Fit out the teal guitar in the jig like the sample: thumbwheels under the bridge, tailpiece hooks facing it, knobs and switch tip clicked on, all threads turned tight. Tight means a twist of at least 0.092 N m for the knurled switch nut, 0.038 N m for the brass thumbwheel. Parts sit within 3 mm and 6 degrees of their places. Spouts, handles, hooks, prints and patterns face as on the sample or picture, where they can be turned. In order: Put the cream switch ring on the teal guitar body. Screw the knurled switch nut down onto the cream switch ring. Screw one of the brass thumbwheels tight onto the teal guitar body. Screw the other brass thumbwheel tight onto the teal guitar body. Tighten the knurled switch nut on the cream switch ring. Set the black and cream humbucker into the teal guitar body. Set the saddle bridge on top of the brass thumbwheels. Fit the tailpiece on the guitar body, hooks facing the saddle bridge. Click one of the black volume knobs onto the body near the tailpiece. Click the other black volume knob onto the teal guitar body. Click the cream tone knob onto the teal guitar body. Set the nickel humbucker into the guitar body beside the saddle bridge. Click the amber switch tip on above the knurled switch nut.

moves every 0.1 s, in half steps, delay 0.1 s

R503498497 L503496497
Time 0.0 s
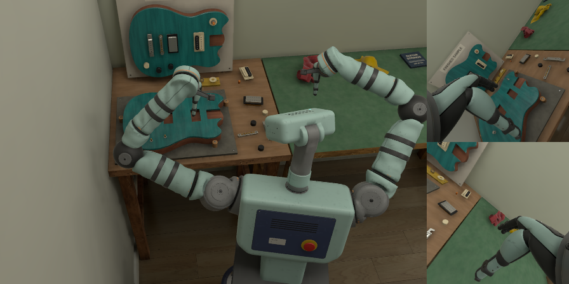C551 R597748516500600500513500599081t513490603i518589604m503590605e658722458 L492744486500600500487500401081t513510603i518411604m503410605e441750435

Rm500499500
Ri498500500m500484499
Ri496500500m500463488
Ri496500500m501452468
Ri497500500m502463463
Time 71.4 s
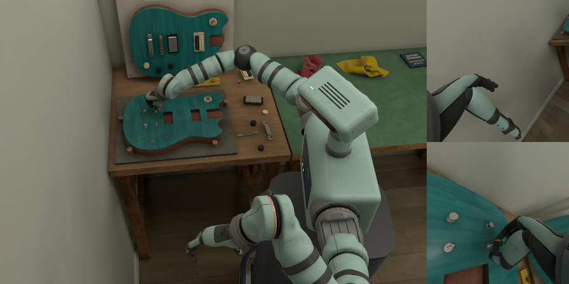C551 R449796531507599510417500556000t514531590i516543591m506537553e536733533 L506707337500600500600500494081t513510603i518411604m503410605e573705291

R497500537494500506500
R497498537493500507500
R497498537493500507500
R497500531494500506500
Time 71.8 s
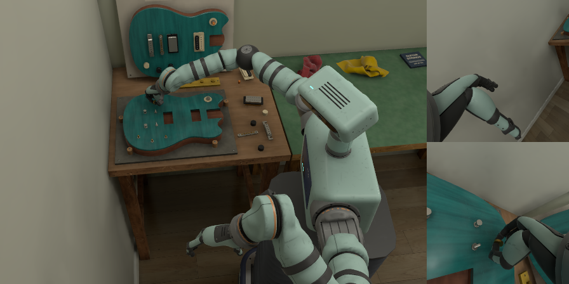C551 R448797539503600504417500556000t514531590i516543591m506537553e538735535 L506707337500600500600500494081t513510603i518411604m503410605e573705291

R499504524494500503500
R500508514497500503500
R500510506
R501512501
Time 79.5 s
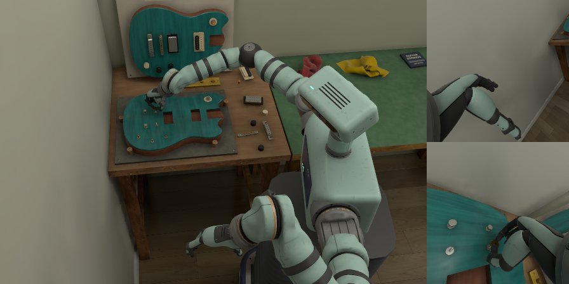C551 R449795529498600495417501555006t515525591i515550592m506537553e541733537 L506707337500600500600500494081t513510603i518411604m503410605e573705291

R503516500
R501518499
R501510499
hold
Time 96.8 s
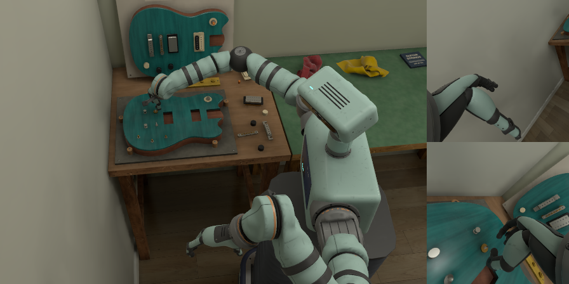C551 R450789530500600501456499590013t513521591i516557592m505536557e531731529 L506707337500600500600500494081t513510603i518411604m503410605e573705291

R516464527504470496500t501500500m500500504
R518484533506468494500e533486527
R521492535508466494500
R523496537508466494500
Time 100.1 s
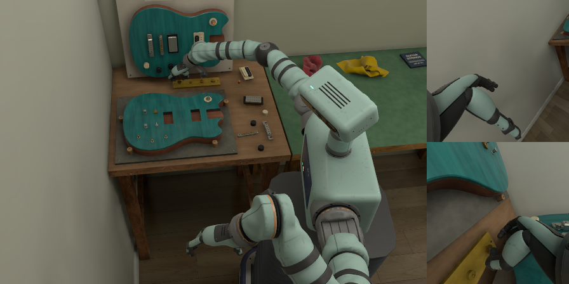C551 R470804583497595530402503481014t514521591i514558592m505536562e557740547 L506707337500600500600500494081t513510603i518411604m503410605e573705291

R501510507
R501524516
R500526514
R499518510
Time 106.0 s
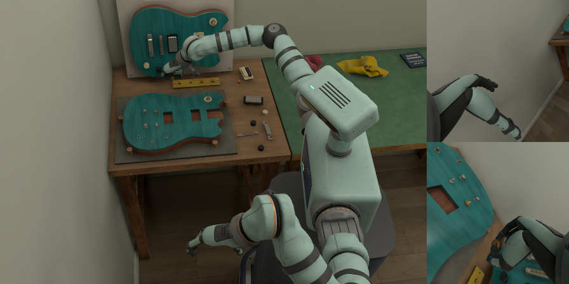C551 R465779552501596528400503495005t515526591i515549592m505538553e561720547 L506707337500600500600500494081t513510603i518411604m503410605e573705291

R470512394494530500500e436478462
R472504393493536501500e429466449
R473494397493540504500e426460438
R476480405493544504500e429452427
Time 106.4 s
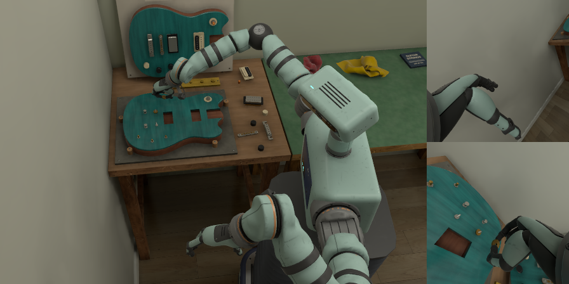C551 R458781528506597523402502519005t515526591i515549592m505538553e547714538 L506707337500600500600500494081t513510603i518411604m503410605e573705291

R477466421494548503500e438446418
R482456442496546504500e449446418
R486456466496536504500e470456436
R493468484497520503500
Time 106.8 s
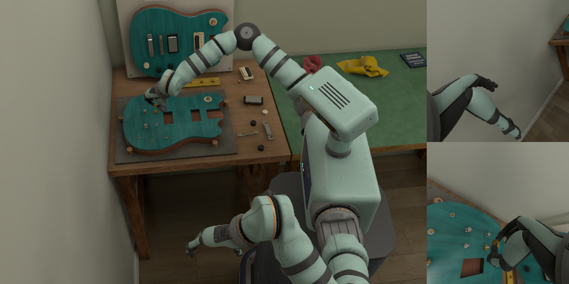C551 R453774513510598517414500551005t515526591i515549592m505538553e534703522 L506707337500600500600500494081t513510603i518411604m503410605e573705291

R499486496499508501500
R501494501500502500500
hold
R501498501
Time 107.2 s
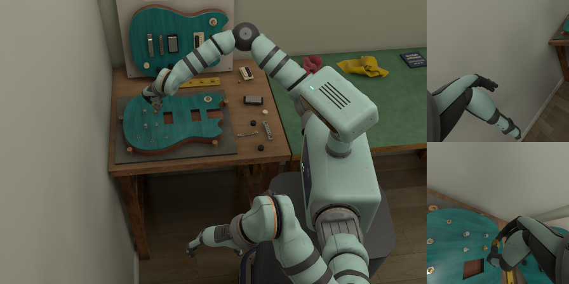C551 R452772511510598516417500556005t515526591i515549592m505538553e532700517 L506707337500600500600500494081t513510603i518411604m503410605e573705291

R503502500
R503520500e493522507
R501544501e489538511
R503568506e484540504
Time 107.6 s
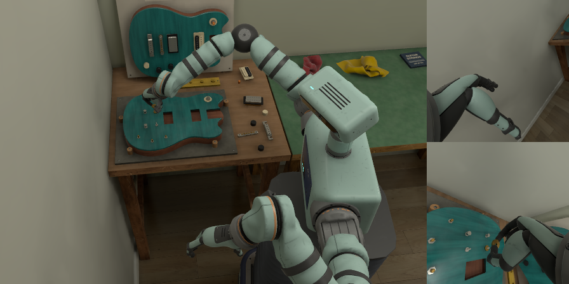C551 R452775511511598516417500556005t515526591i515549592m505538553e531702518 L507707337500600500600500494081t513510603i518411604m503410605e573705291

R503582506e480542497
R503576506e479538493
R504560504e484534496
R506532503e490524499
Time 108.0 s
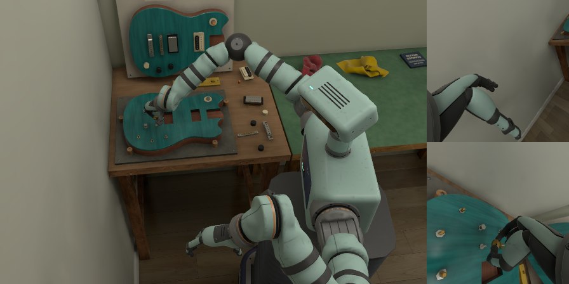C551 R452792512511598516417500556005t515526591i515549592m505538553e527710518 L506707337500600500600500494081t513510603i518411604m503410605e573705291

R504510501e494510497
Re499500499
hold
Rt501507496
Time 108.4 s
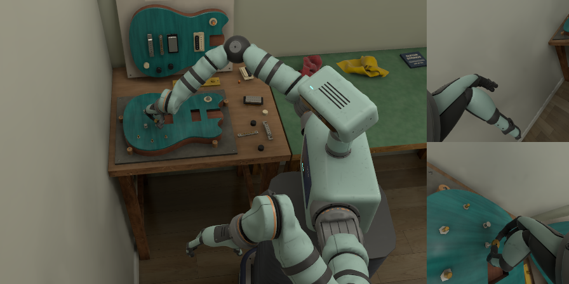C551 R452795512510598516417500556005t515526591i515549592m505538553e527713518 L506707337500600500600500494081t513510603i518411604m503410605e573705291

hold
hold
R501498501
hold
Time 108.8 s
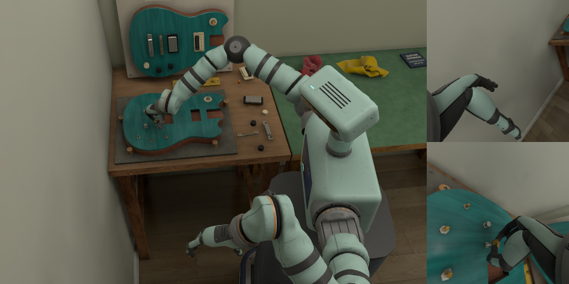C551 R452795512510598516417500556005t515526591i515549592m505538553e526713518 L506707337500600500600500494081t513510603i518411604m503410605e573704291

hold
R501498501493500493500
R500498503486500486500
R500498503484500484500
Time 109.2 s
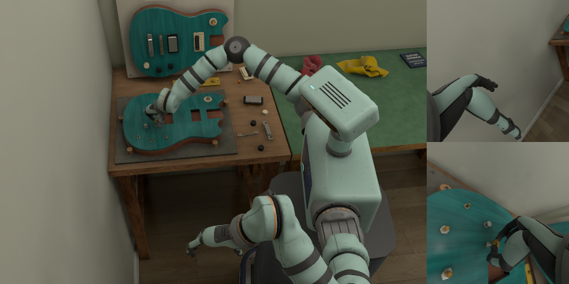C551 R452795512514598512417505556005t515526591i515549592m505538553e526713518 L507707337500600500600500494081t513510603i518411604m503410605e573704291

R500500503486500486500
R501500501
R503502500
R503508500
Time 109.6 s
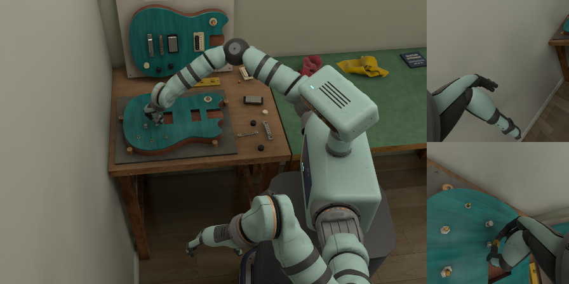C551 R452796512522597504418516555005t515526591i515549592m505538553e526716518 L506707337500600500600500494081t513510603i518411604m503410605e573704291

R501512501
R501514501
R503512500
R504506501
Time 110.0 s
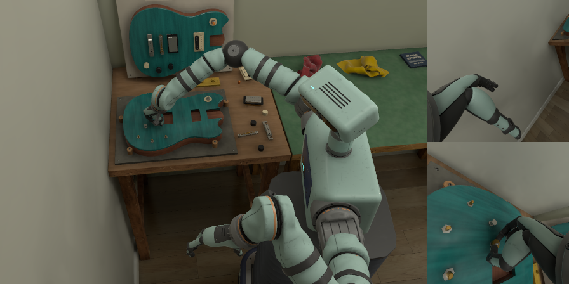C551 R452799512522597504418516555005t515526591i515549592m505538553e525717518 L506707337500600500600500494081t513510603i518411604m503410605e573704291

hold
hold
R501500501
R501500501499500501500t500505498i501496498
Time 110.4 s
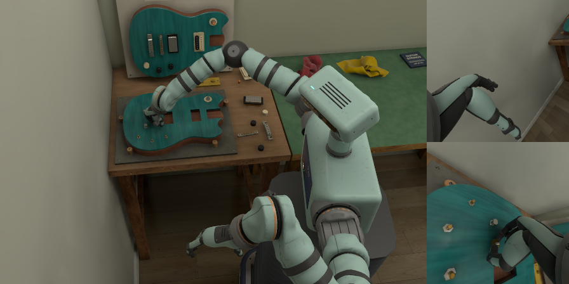C551 R452800512522597504418516555005t515526590i515550592m505538553e525718518 L507707337500600500600500494081t513510603i518411604m503410605e573704291

R503500503497500506500t500502499i500498499
R504500501497500511500t500499500i500501500
R499500493497500514500t500498500i500501500
R494500483497500514500t500497500i500502500
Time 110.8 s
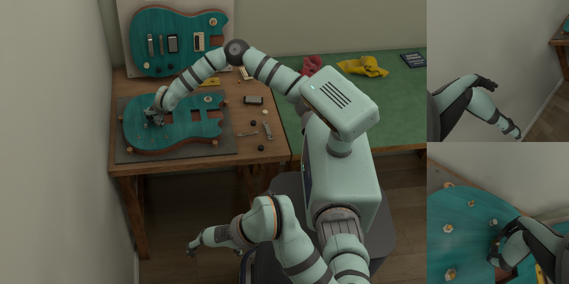C551 R452800512516599503417512555006t515526589i515551593m505538553e526717520 L507707337500600500600500494081t513510603i518411604m503410605e573704291

R504500482497500514500t500497501i500502500
R516498487497500514500t500496500i499506499m500499502
R517496503496500516500t499499500m500499505
R513496521497500514500t499500500m500498506e518494524
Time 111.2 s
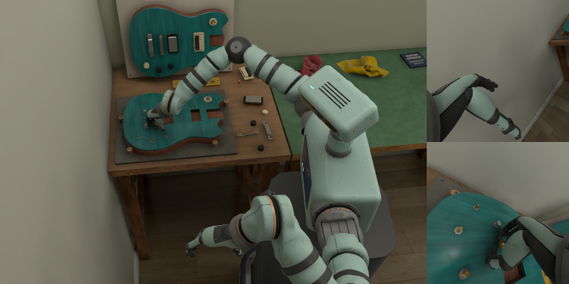C551 R453800509505600501416504555012t515522590i515555592m505538554e528716521 L506707337500600500600500494081t513510603i518411604m503410605e573704291

R518498527m500499506e518494518
R521498524500500503500m500500505e516494516
R499496524
R475496523i500499500
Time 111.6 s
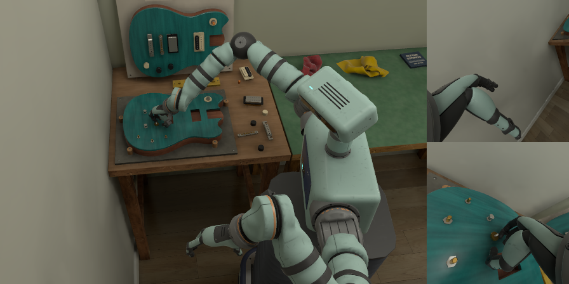C551 R455800514500600500416500555012t514522590i514558592m505536561e532715526 L506707337500600500600500494081t513510603i518411604m503410605e573705291

R476498501i500499500m500500501
R489498480
R487496476
R483496477t503501500
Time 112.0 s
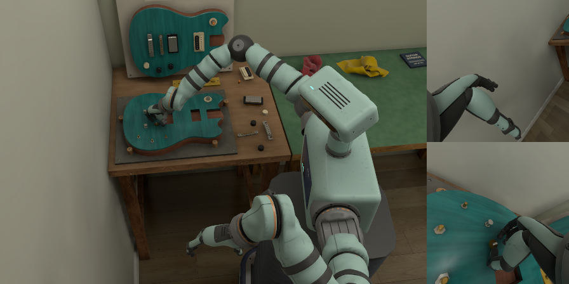C551 R451800513500600500416500555013t512521590i514557592m505536562e530716524 L507707337500600500600500494081t513510603i518411604m503410605e573705291

R501498476
R524500479
R525498500
R518496521
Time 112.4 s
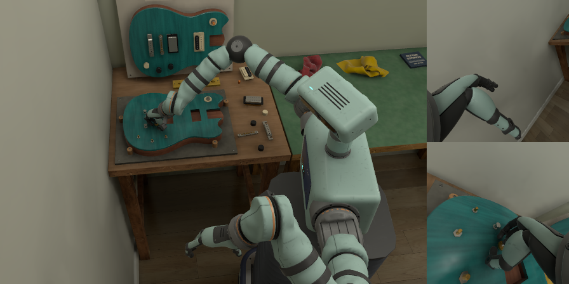C551 R452800509500600500416500554012t515522590i514557592m505536562e529716522 L506708337500600500600500494081t513510603i518411604m503410605e573705291

R520498525t499500500
R523498523
R500498523
R473496521
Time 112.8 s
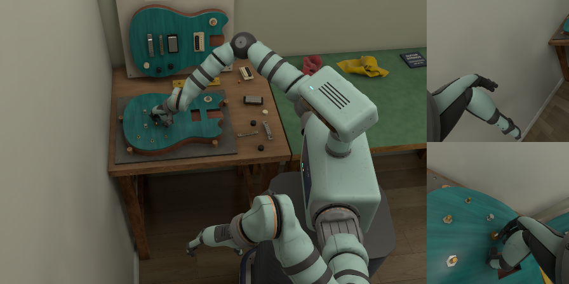C551 R455800514500600500416500555012t514523590i514557592m505536562e532715526 L507707337500600500600500494081t513510603i518411604m503410605e573705291

R475498500
R489498480e484500482
R487496476t501500500e482498476
R482494479t503500500
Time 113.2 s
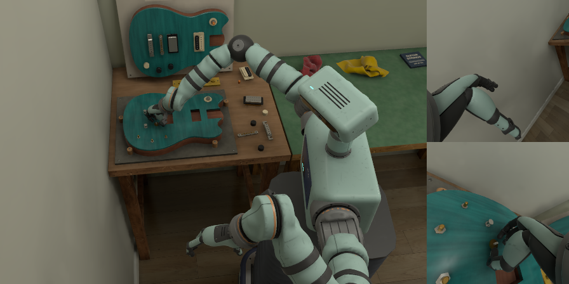C551 R451800513500600500416500554013t512521591i514557592m505536562e530716524 L507707337500600500600500494081t513510603i518411604m503410605e573705291

R500496477
R525500480t502502499
R528498500t500501500
R518496521
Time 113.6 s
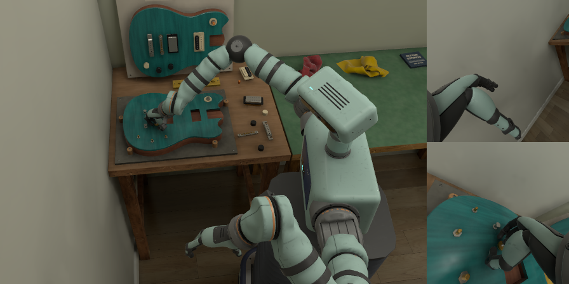C551 R452800509500600500416500554012t515522590i514557592m505537562e529715522 L506708337500600500600500494081t513510603i518411604m503410605e573705291

R520498525
R521498521
R499498521
R473496521
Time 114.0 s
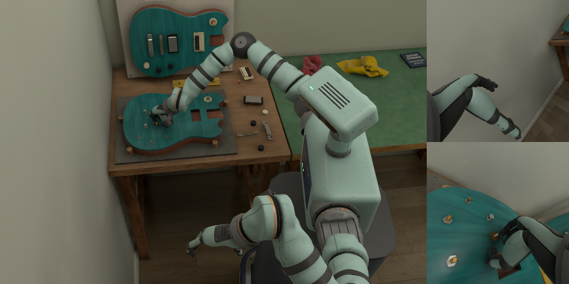C551 R455800514500600500416500555012t515522591i514557592m505536562e532714526 L507707337500600500600500494081t513510603i518411604m503410605e573705291

R476498501
R489498480
R487496476
R483496477
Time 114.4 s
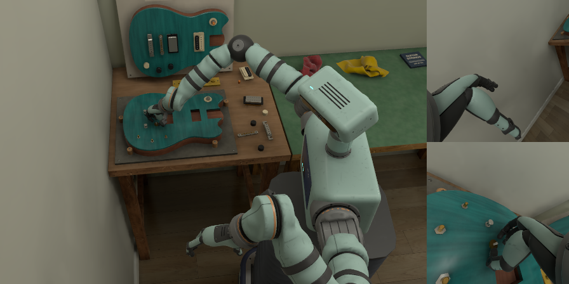C551 R451800513500600500416500554013t513521591i514557592m505536562e530716524 L507707337500600500600500494081t513510603i518411604m503410605e573705291

R501496479
R525498480t501502499
R527498499
R518498521e510496510
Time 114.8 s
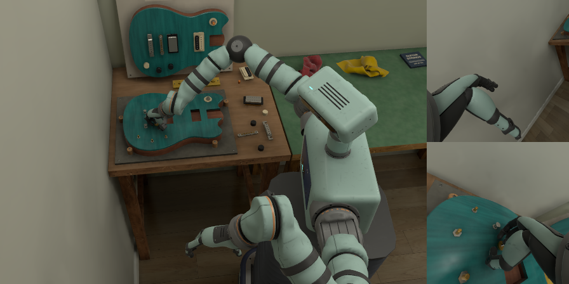C551 R452800509500600500416500555012t514522591i514557592m505536562e529716522 L506708337500600500600500494081t513510603i518411604m503410605e573705291

R518498524e513496513
R521496521e513494513
R500496523
R475496523
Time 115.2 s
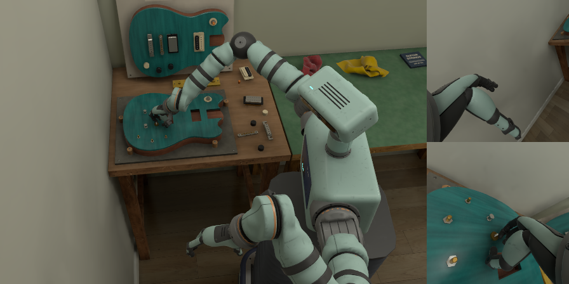C551 R455800514500600500416500555012t515522590i514557592m505536562e532714525 L507707337500600500600500494081t513510603i518411604m503410605e573705291

R476498501
R487498479
R487498476
R483498477
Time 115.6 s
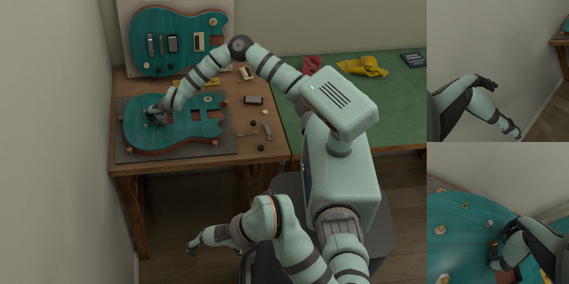C551 R451800513500600500416500554013t513521591i514557592m505536562e530716523 L507707337500600500600500494081t513510603i518411604m503410605e573705291

R501498479
R525498480
R528498500
R518496521
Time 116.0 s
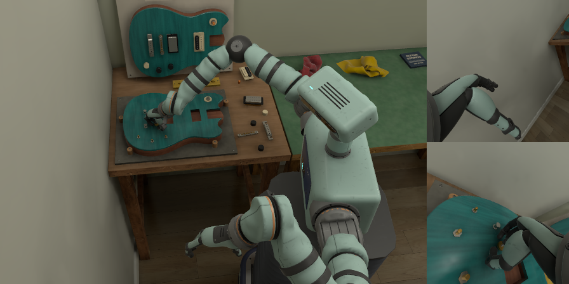C551 R452800509500600500416500554012t515522590i514557592m505536562e529715522 L506708337500600500600500494081t513510603i518411604m503410605e573705291

R520498525
R521498521
R500498523
R475498523
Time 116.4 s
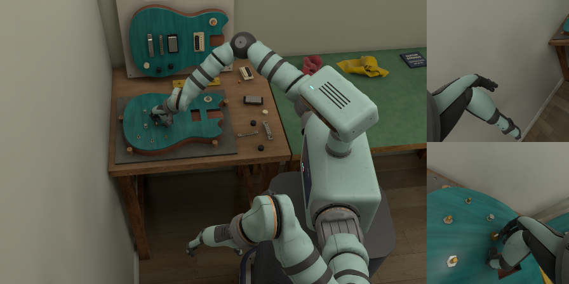C551 R455800514500600500416500555012t515522590i514557592m505536562e532714526 L507707337500600500600500494081t513510603i518411604m503410605e573705291

R476498501e483506483
R487496479e484496479
R487496476
R483496477
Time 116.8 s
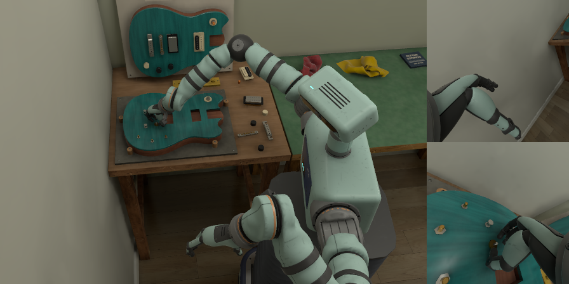C551 R451800513500600500416500554013t513521591i514557592m505536562e530715523 L507707337500600500600500494081t513510603i518411604m503410605e573705291

R501498479
R525498480
R528498500
R518498518
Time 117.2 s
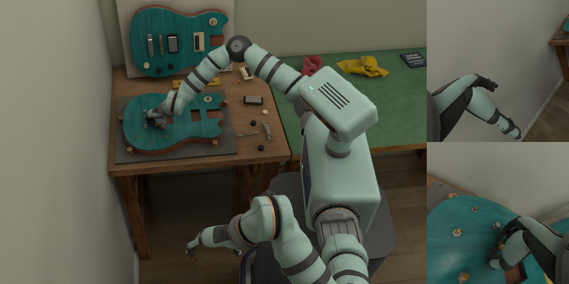C551 R452800509500600500416500554012t515522590i514557592m505537562e529715522 L506708337500600500600500494081t513510603i518411604m503410605e573705291

R518498524
R520498523
R499496524
R476496521
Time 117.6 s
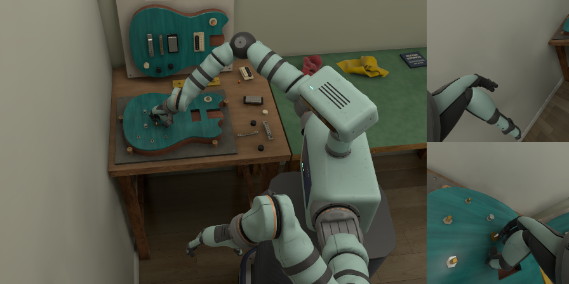C551 R455800514500600500416500555012t515522590i514557592m505536562e532714525 L507707337500600500600500494081t513510603i518411604m503410605e573705291

R476498501
R489498480
R487498476
R480498477
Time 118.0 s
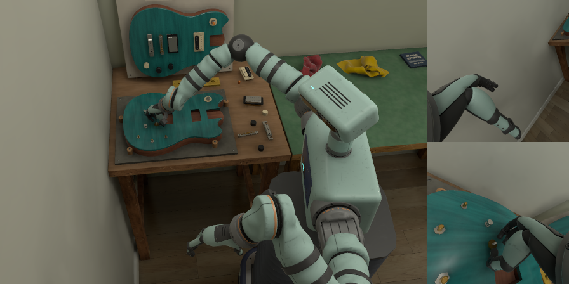C551 R451800513500600500416500554013t512521591i514557592m505536562e530716524 L507707337500600500600500494081t513510603i518411604m503410605e573705291

R493498484
R513498493
R520498506
R520496514
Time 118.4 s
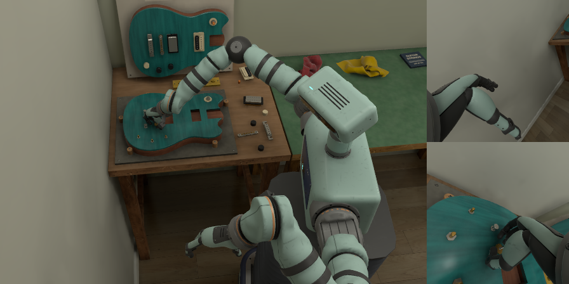C551 R450800510500600500416500555012t515522590i514557592m505536562e528716522 L506708337500600500600500494081t513510603i518411604m503410605e573705291

R514496511
hold
hold
R500498500
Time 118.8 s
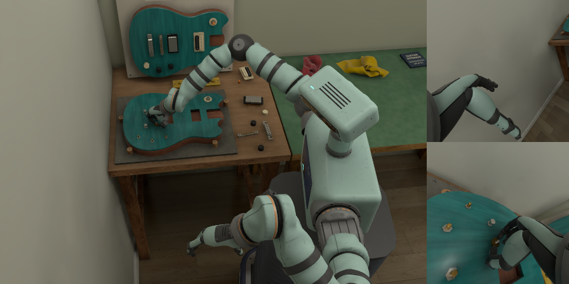C551 R452800512500600500416500555012t515522590i514557592m505536562e530715524 L507707337500600500600500494081t513510603i518411604m503410605e573705291

Rt500502500i501497500e497496492
R500498500t500504500i501495500
Ri501495500
Rt500503500i500495500
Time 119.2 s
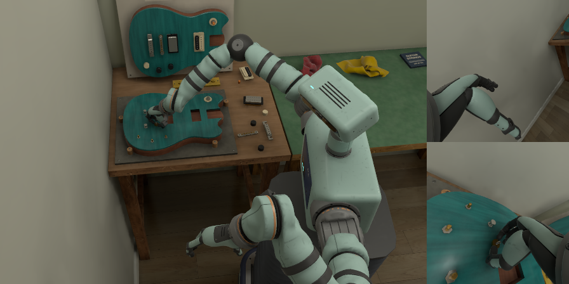C551 R452800512500600500416500555008t515524591i515554592m505536562e530715523 L506707337500600500600500494081t513510603i518411604m503410605e573704291

Rt499498500i500495500
Rt500498500i500499500
Rt500502499i501497498m500500499
Rt501507497i502494496m500500497
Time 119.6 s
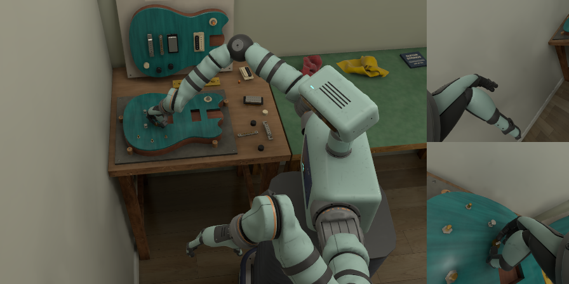C551 R452800512500600500416500555007t514524591i515551592m505536562e529715523 L506707337500600500600500494081t513510603i518411604m503410605e573704291

R503496500500504500500t501510496i502491495
R503496500500530500500t501508496m500500497
R503496500500560500500t501509496i501491495m500500497e473516470
R501496499500572500500
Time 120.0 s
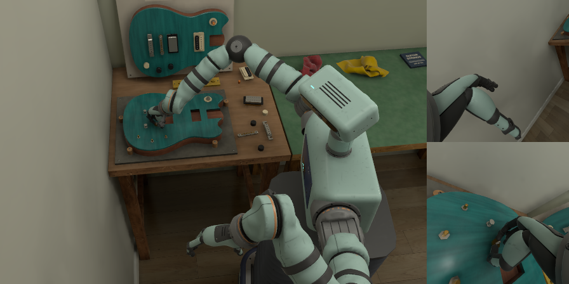C551 R452800512500600500426500567004t514526590i516549591m505537559e528715521 L507707337500600500600500494081t513510603i518411604m503410605e573704291

R501496499500568500500t501510496i501491495m500500497
R501496499501542501500i501491496
R503496500501516501500
R503496500m500500498
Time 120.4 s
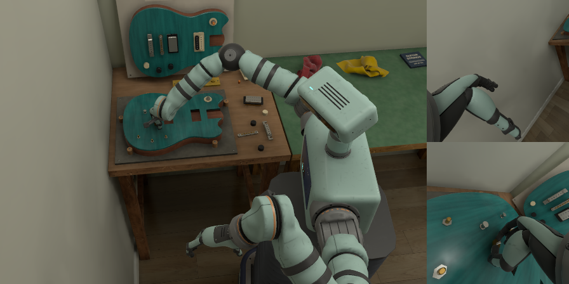C551 R452800512500600500458500591004t513526590i516549591m505537556e523717514 L506707337500600500600500494081t513510603i518411604m503410605e573705291

hold
R503496500500504500500
R503498500500530500500t503509496m500501498
R503498500500560500500
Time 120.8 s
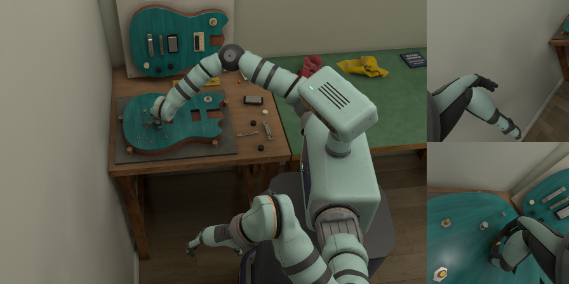C551 R452800512500600500463500593004t514526590i515549592m505537554e522717513 L506707337500600500600500494081t513510603i518411604m503410605e573705291

R503498500500572500500
R501498499500568500500
R501496499500542500500
hold
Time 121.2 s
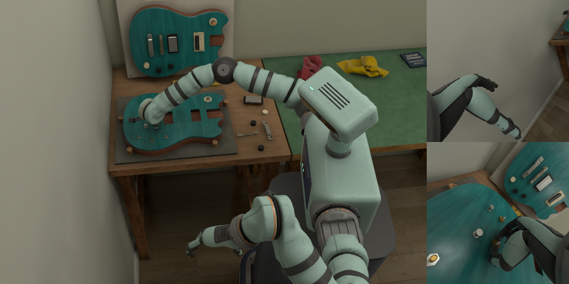C551 R452800512500600500511500599004t514527590i515549592m505538553e516723503 L506707337500600500600500494081t513510603i518411604m503410605e573705291

hold
hold
R501496499500486500500t501507497i501493496
R500496500500474500500t500502499i500497499
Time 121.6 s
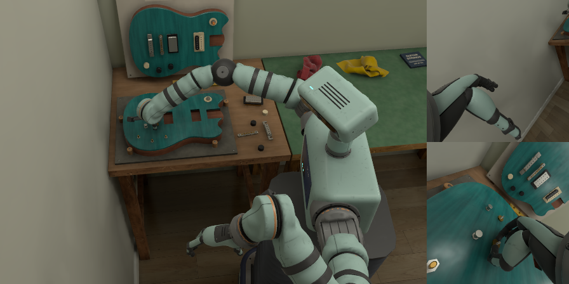C551 R452800512500600500512500599004t514527590i515549592m505538553e516724502 L507707337500600500600500494081t513510603i518411604m503410605e573705291

R490496499500468500500t500499500i500501500
R482496496500466500500t500498500i500501500
R487498484500466500500t501498500i500502500
R503498480500468500500t500495500i499506499m500499502
